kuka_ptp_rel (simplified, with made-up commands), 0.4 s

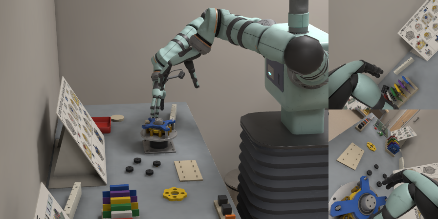R joints 69 80 -86 106 127 -39 -37, 443 -254 148, 1 1 -100, 38 92 1, 76, tips 12 -5 104, 18 84 105, 3 83 105. L joints 100 88 -70 126 110 -91 91, 437 239 404, 0 0 -100, -100 0 0, 81, tips 13 10 103, 18 -89 104, 3 -90 105. Torso joints 306. Base. Camera 643 1691 859, -11 -93 -34, -99 11 0

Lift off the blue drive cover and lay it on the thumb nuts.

R: PTP_REL {A1 -2.30, A2 -1.53, A3 -0.06, A4 -1.16, A5 -1.44, A6 1.93, A7 -1.45}
R: GRIP(76.1)
